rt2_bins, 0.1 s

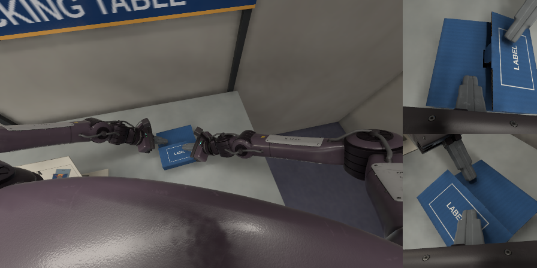R 397 138 84, 10 76 -64, 99 -12 0, 0. L 413 241 65, 32 -59 -74, -88 -47 -1, 0. Base. Head 12 62. Camera 115 14 773, 46 9 -88, 20 -98 0

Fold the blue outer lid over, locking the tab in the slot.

0 129 128 126 128 128 128 255 128 128 128 128 128 128 255 128 128 128 128 128
